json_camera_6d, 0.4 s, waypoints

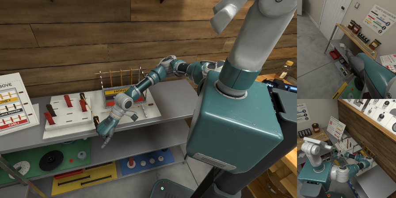R -201 216 770, -11 86 50, -69 30 -66, 0, tips 54 100 78, 23 47 56, 5 45 53, -12 42 47, -29 43 47. Base. Camera 760, 7 -74 -67
{"arm": {"position": [-0.201, 0.216, 0.770], "rotation": [0.718, 0.419, -0.556, -0.686, 0.296, -0.665], "gripper": 0.000, "thumb": [0.054, 0.100, 0.078], "index": [0.023, 0.047, 0.056], "middle": [0.005, 0.045, 0.053], "ring": [-0.012, 0.042, 0.047], "little": [-0.029, 0.043, 0.047]}, "base": [0.000, 0.000, 0.000]}

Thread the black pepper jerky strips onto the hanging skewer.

{"arm": {"position": [-0.214, 0.203, 0.784], "rotation": [0.718, 0.420, -0.555, -0.686, 0.295, -0.664], "gripper": 0.000, "thumb": [0.055, 0.100, 0.078], "index": [0.023, 0.048, 0.055], "middle": [0.005, 0.047, 0.053], "ring": [-0.013, 0.043, 0.047], "little": [-0.029, 0.044, 0.047]}, "base": [0.000, 0.000, 0.000]}
